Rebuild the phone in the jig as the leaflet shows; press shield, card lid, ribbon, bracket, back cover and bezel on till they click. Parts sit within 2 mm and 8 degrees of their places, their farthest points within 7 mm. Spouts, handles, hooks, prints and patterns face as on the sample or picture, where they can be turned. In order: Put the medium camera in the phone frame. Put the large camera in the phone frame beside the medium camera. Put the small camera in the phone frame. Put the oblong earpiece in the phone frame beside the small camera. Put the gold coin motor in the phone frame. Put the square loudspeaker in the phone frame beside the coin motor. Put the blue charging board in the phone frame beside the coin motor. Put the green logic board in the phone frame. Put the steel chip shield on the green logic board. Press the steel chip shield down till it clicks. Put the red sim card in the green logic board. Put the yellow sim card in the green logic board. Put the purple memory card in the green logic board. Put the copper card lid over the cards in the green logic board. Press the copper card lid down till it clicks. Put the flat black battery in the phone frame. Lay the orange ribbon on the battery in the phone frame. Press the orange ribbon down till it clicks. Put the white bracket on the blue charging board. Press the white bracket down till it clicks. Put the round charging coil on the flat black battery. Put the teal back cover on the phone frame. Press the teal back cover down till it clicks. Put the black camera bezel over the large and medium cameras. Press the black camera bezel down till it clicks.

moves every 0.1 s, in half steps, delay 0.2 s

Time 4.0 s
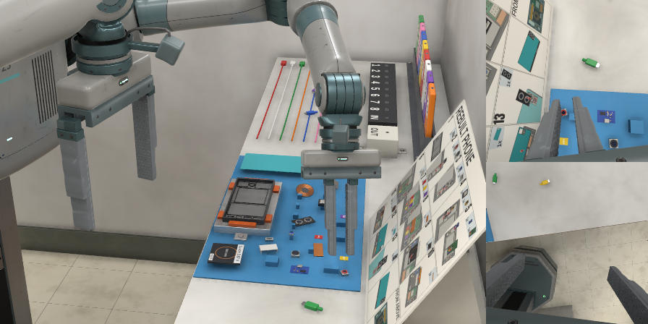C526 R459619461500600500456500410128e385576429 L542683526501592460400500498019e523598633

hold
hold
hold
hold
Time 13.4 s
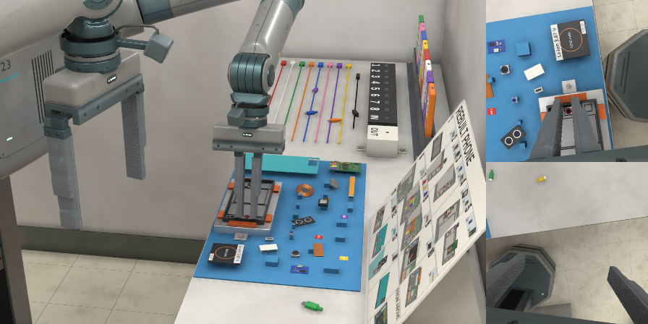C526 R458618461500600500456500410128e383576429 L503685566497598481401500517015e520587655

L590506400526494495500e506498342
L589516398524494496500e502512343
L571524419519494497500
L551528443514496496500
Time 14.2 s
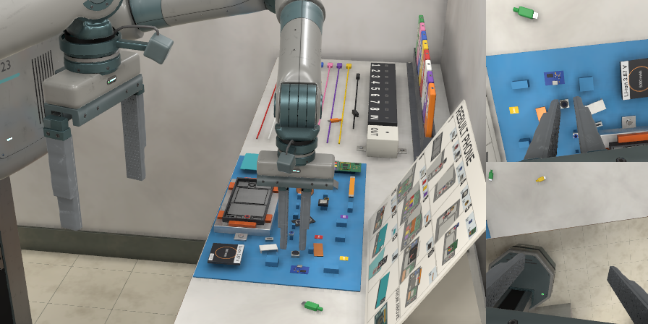C526 R458618461500600500456500410128e383576429 L523689543499600500401499512022e521588622

hold
hold
L499504503
L498510504
L498514504
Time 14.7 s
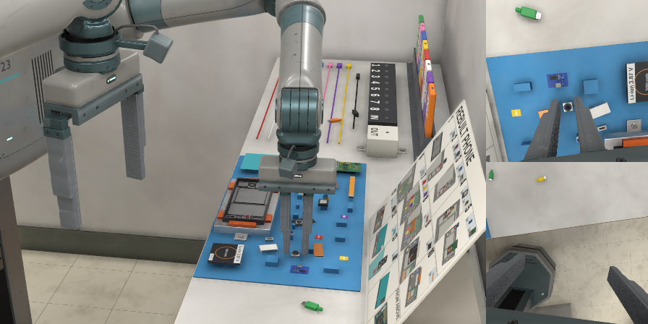C526 R458618461500600500456500410128e383576429 L523689543500600500401500512022e521589621

L498514504
L499510503
L499506503
hold
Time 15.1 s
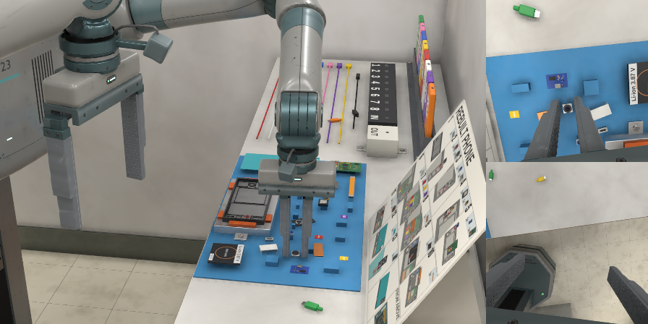C526 R458618461500600500456500410128e383576429 L523692543500600500401500512022e521590621

hold
L498500501500500500487
hold
hold
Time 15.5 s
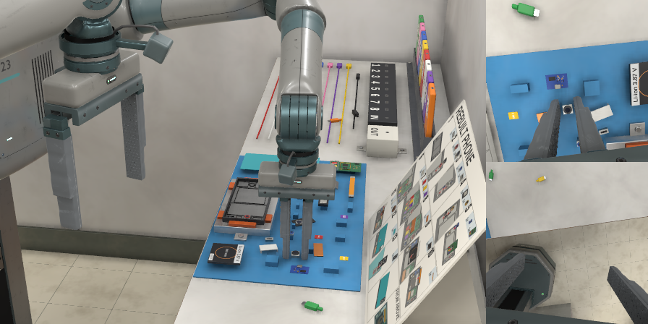C526 R458618461500600500456500410128e383576429 L523692543500600500401500512021e521591621

hold
L499498503500500500494
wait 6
L493492512
L483482525
L463466556500502500500
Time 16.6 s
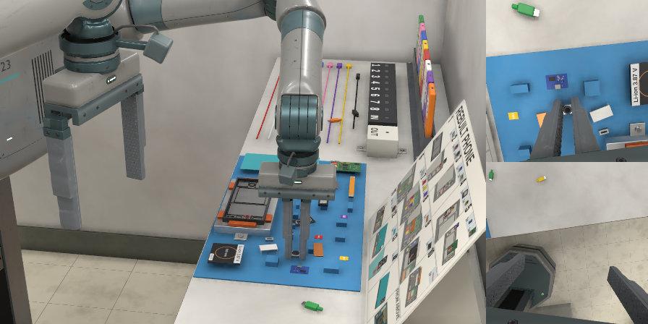C526 R458618461500600500456500410128e383576429 L523692543500600501401500512014e521591621

L441452585500504500500e497454576
L425450607500506500500e494448597
L418456616501508502500e492456596
L430472597e493472581
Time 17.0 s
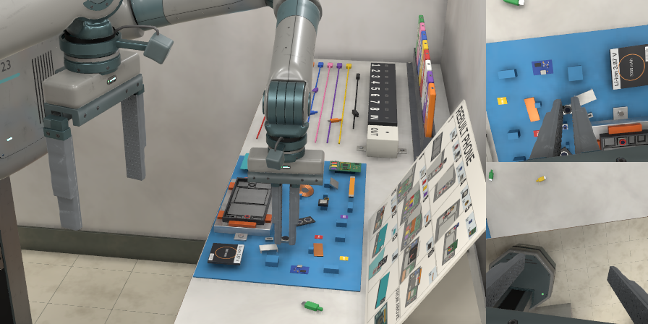C526 R458618461500600500456500410128e383576429 L516686554501600500401501513014e521584632

L448486570
L470496541501502502500
L484504520
L494504509
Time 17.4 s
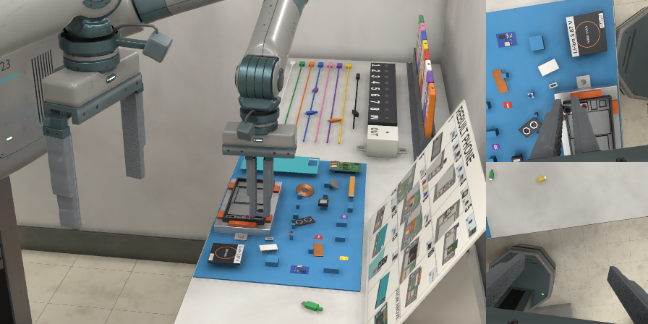C526 R458618461500600500456500410128e383576429 L507683567500600500401500516014e520580643

L498506504
hold
hold
hold
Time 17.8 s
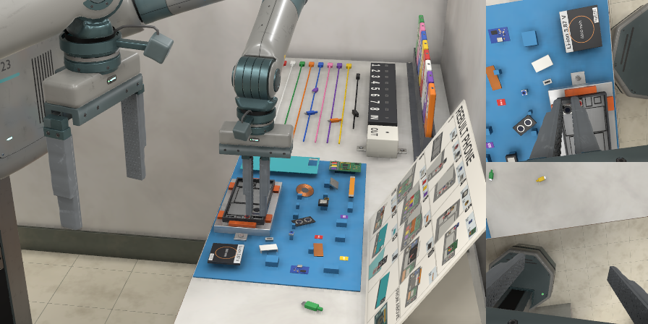C526 R458618461500600500456500410128e383576429 L506684567500600501401500516014e520581643

hold
L498504501498500501509
L498508501
L501512502
L501510502
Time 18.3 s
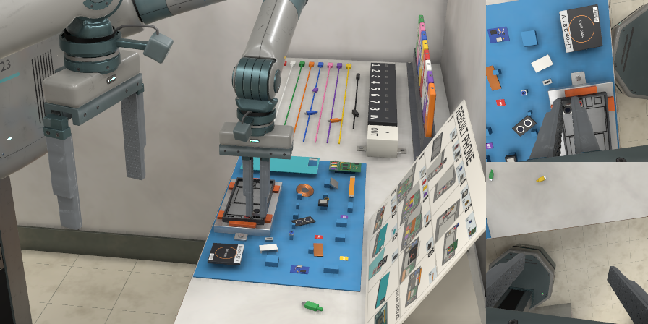C526 R458618461500600500456500410128e383576429 L506685567500600500401500516014e520582643

hold
hold
hold
hold
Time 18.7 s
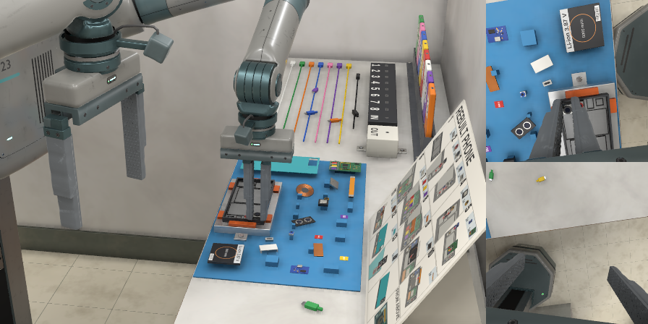C526 R458618461500600500456500410128e383576429 L507686567500600500401500516015e520583643

hold
hold
hold
L497498502500500500510
L497498502500500500503
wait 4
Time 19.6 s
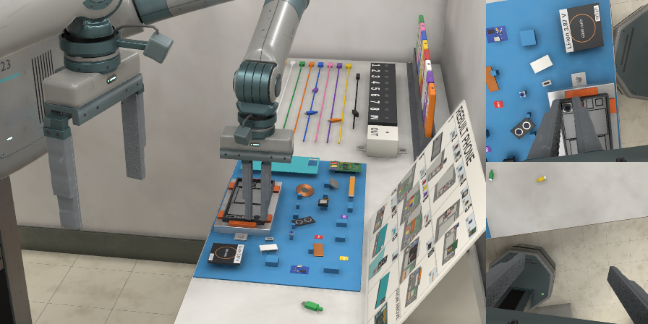C526 R458618461500600500456500410128e383576429 L506686567500600500401500516018e520583643

L509494496
L526490488
L555488471
L581490459e504508469
L584500457
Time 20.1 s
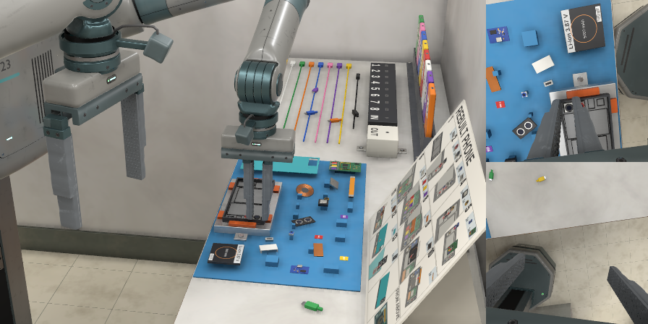C526 R458618461500600500456500410128e383576429 L509685566500600500401500516018e521583642

L570510464
L543514479
L522512490
hold
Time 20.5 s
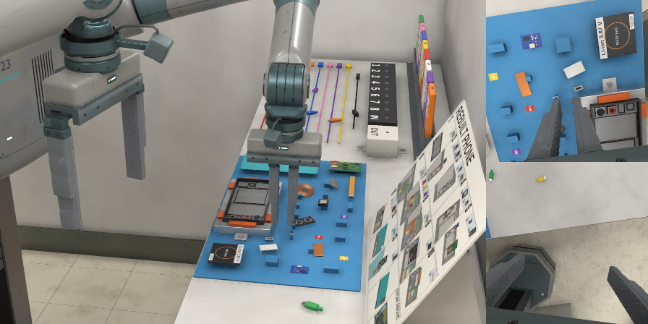C526 R458618461500600500456500410128e383576429 L521686560499600500401499516018e521585638

hold
hold
hold
hold
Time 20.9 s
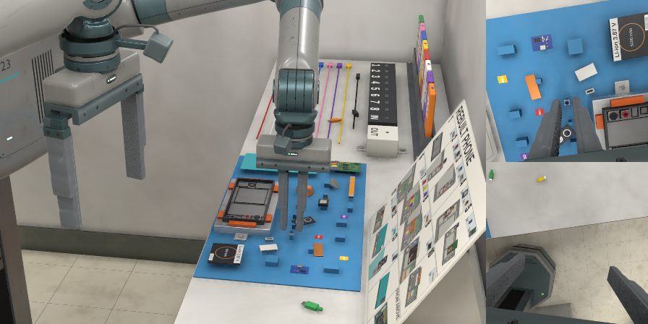C526 R458618461500600500456500410128e383576429 L523687559499600500401499516018e521586637

hold
L498500501
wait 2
L498504501
L498508501
L498512501
L498512501499502498500
L498510501
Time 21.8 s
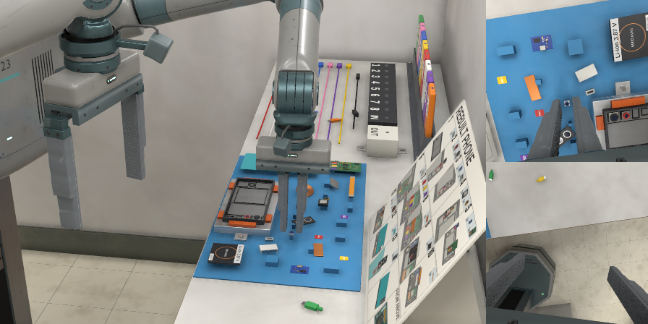C526 R458618461500600500456500410128e383576429 L523688559500600500401500516018e522587637

L498508504
L499504503500500500500
hold
hold
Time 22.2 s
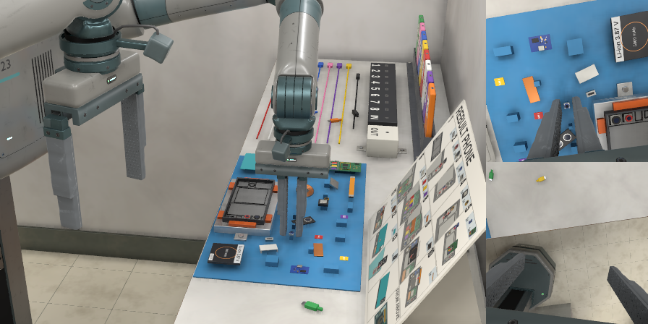C526 R458618461500600500456500410128e383576429 L522690559500600500401500517018e522588637

L498498501
L498498501500500500491
hold
hold
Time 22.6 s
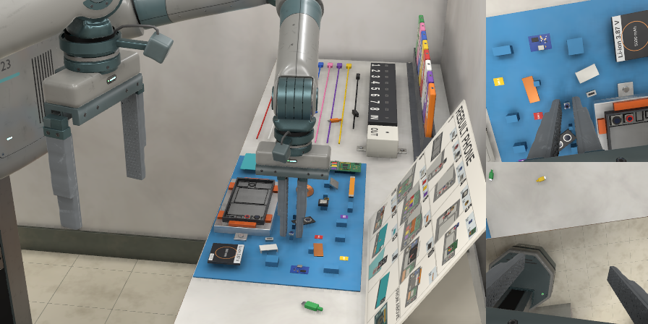C526 R458618461500600500456500410128e383576429 L523690559500600500401500517018e522588636

L499498503500500500497
hold
hold
hold
